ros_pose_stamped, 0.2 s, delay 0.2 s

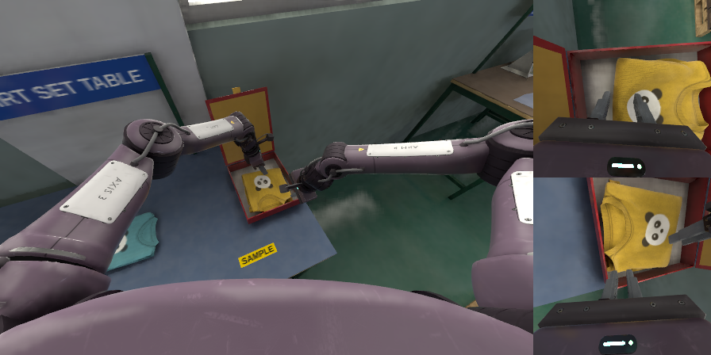R 487 -101 92, 31 22 -93, 85 37 37, 15. L 633 14 57, 3 -35 -94, -97 -22 5, 42. Base. Head 0 54. Camera 130 -1 693, 58 0 -82, 0 -100 0
right_pose: {position: {x: 0.4875, y: -0.1010, z: 0.0918}, orientation: {x: 0.533, y: 0.824, z: 0.179, w: 0.069}}
right_gripper: {position: 0.0152}
left_pose: {position: {x: 0.6329, y: 0.0135, z: 0.0574}, orientation: {x: 0.773, y: -0.609, z: 0.120, w: 0.130}}
left_gripper: {position: 0.0419}
base: {forward: 0.0000, left: 0.0000, turn_left: 0.000}
head: {pan: 0.002, tilt: 0.949}

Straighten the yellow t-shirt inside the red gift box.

right_pose: {position: {x: 0.4874, y: -0.1011, z: 0.0918}, orientation: {x: 0.533, y: 0.824, z: 0.179, w: 0.070}}
left_pose: {position: {x: 0.6329, y: 0.0135, z: 0.0490}, orientation: {x: 0.774, y: -0.609, z: 0.120, w: 0.129}}
base: {forward: -0.0001, left: 0.0001, turn_left: 0.000}
